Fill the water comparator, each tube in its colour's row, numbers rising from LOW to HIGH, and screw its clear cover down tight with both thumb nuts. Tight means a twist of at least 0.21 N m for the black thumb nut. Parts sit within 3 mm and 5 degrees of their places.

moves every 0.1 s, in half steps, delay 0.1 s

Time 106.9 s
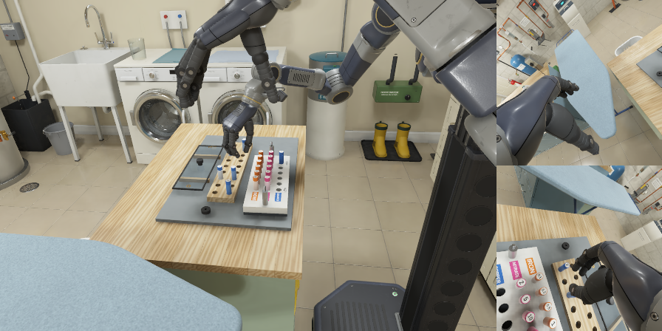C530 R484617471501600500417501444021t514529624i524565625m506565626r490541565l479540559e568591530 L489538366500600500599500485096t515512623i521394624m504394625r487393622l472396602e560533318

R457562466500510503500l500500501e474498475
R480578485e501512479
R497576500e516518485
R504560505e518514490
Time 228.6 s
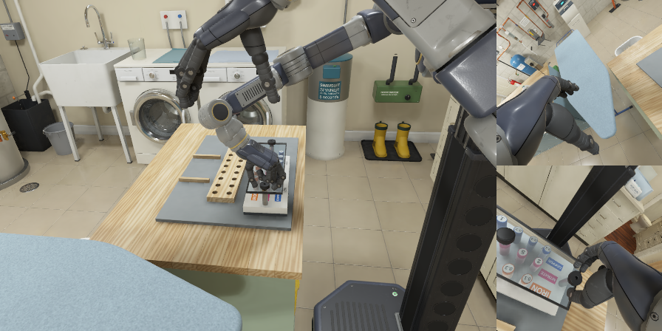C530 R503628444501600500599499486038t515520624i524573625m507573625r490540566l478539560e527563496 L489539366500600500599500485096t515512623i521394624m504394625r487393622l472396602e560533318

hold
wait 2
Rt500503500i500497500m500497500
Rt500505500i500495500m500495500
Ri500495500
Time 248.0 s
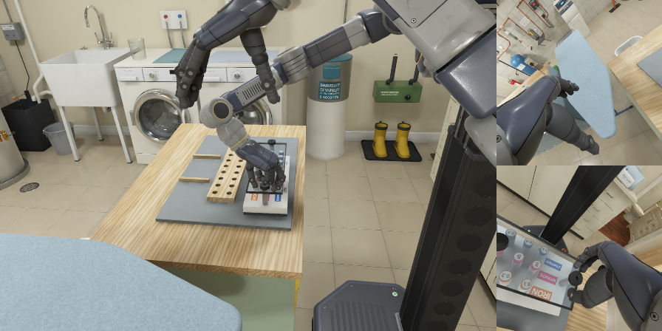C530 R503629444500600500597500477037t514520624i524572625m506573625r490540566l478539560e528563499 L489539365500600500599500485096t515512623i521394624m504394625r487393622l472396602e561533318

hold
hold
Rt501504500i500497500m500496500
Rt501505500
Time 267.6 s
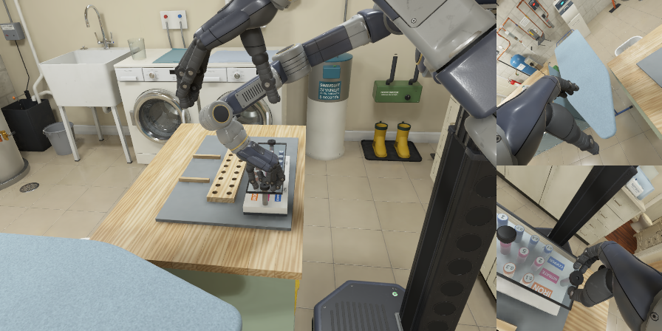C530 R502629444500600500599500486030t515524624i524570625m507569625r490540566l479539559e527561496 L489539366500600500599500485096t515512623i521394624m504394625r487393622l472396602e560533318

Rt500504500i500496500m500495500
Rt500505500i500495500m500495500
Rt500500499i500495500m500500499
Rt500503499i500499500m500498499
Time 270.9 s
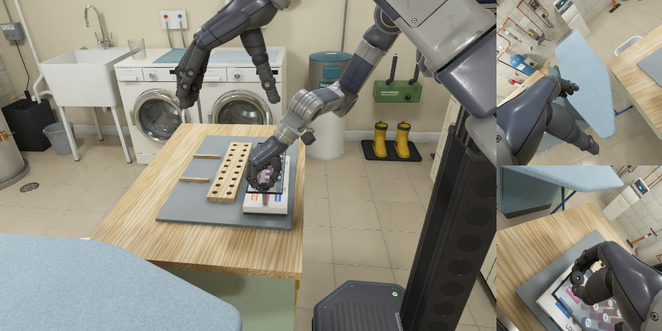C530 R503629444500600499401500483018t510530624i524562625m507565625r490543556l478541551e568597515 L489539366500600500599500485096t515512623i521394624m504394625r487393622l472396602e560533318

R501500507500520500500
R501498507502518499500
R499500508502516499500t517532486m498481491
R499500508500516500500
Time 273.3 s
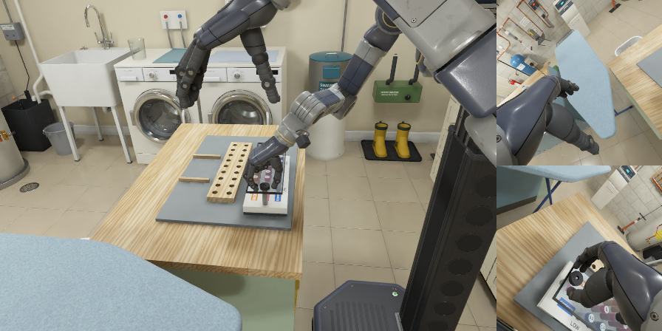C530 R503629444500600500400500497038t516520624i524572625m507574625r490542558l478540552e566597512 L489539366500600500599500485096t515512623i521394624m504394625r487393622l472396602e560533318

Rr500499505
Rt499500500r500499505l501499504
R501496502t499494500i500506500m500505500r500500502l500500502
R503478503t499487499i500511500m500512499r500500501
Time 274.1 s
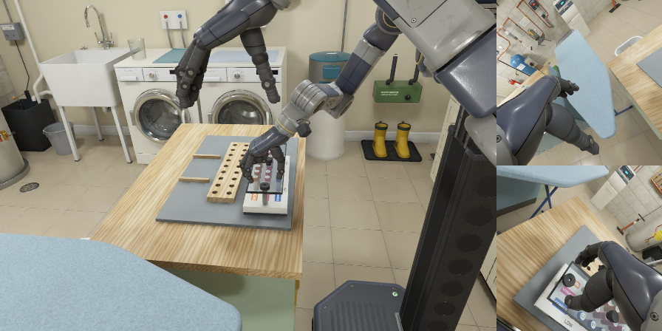C530 R503620445500600500400500497062t515508624i524584625m506586625r490540566l478539560e563596512 L489539366500600500599500485096t515512623i521394624m504394625r487393622l472396602e560533318

R523456582t500501500e539506538
R527476594e567516538
R528486598e582518531
R527492597e589516523
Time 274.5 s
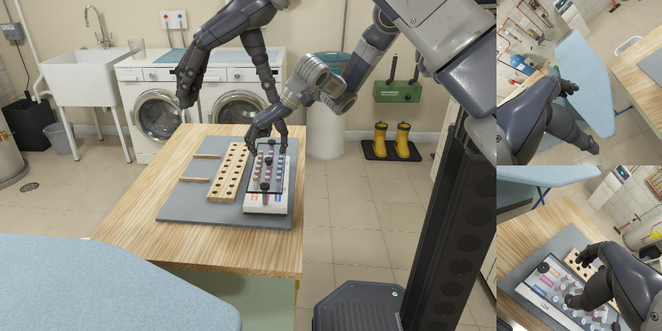C530 R507609461500600500400500497060t515509624i524584625m506584625r490540566l478539560e571597520 L489539366500600500599500485096t515512623i521394624m504394625r487393622l472396602e560533318

R527494597e588510519
R527492597e580502520
R528492598e574494527
R527494599e571486533
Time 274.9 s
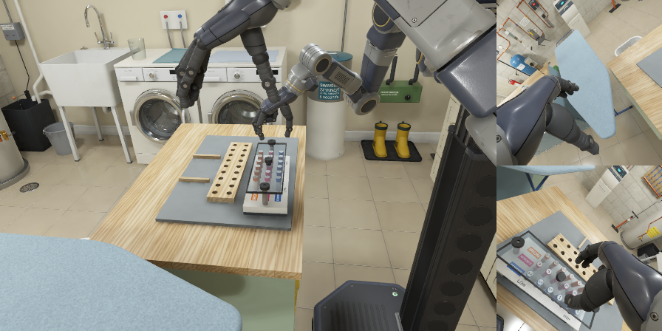C530 R512608481500600499400500497060t515509624i524584625m506584625r490540566l478539560e590599524 L489538366500600500599500485096t515512623i521394624m504394625r487393622l472396602e560533318

R527492599e567480535
R528492598
R528492598
R526494595
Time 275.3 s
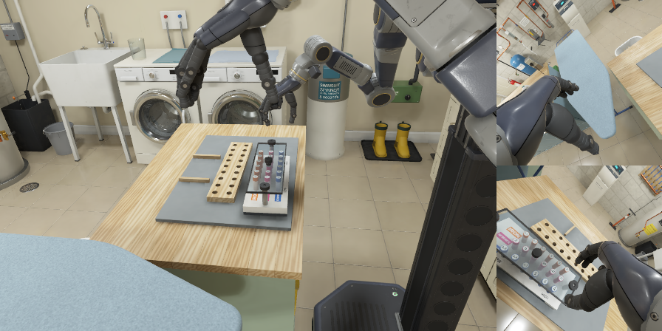C530 R518606503500600500400500497060t515509624i524584625m506584625r490540566l478539560e606595531 L489538366500600500599500485096t515512623i521394624m504394625r487393622l472396602e560533318

R525494588
R521494573
R516494554
R508496529
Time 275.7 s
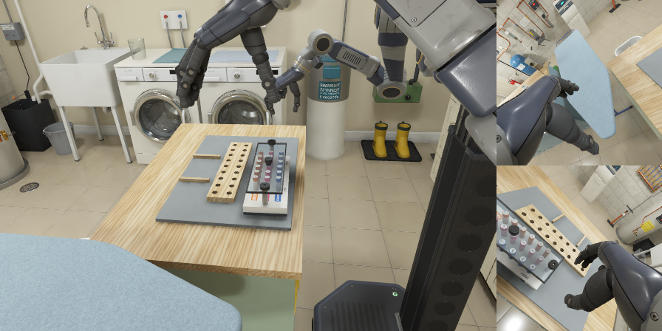C530 R523605522500600500400500497060t515509624i524584625m506584625r490540566l478539560e617590535 L490538366500600500599500485096t515512623i521394624m504394625r487393622l472396602e560533318

R505500509
hold
hold
hold
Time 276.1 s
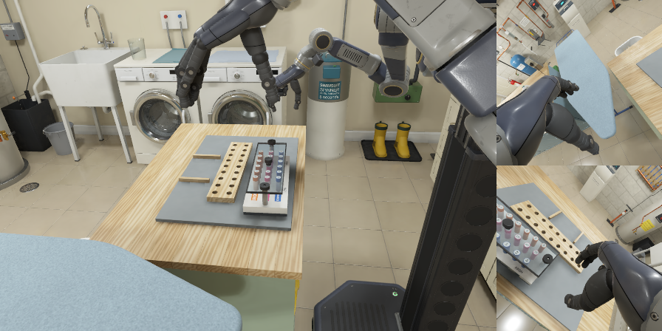C530 R524604525500600500400500497060t515509624i524584625m506584625r490540566l478539560e618589535 L489538366500600500599500485096t515512623i521394624m504394625r487393622l472396602e560533318

hold
hold
hold
hold
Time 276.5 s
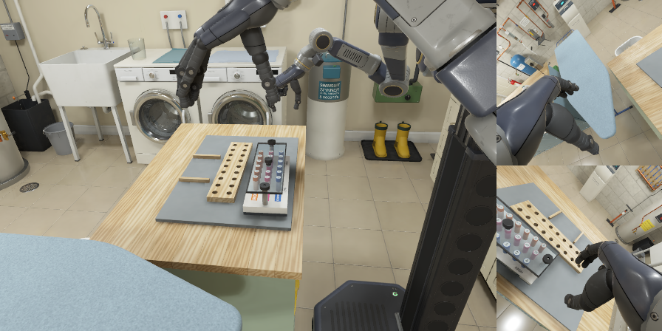C530 R524604525500600500400500497060t515509624i524584625m506584625r490540566l478539560e618589535 L489538366500600500599500485096t515512623i521394624m504394625r487393622l472396602e560533318

hold
hold
hold
hold
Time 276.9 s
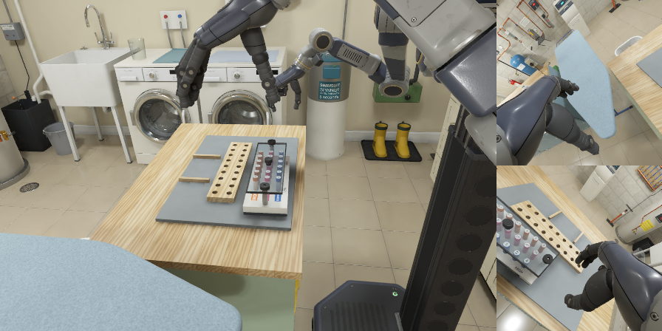C530 R524604525500600500400500497060t515509624i524584625m506584625r490540566l478539560e618589535 L489538366500600500599500485096t515512623i521394624m504394625r487393622l472396602e560533318

done
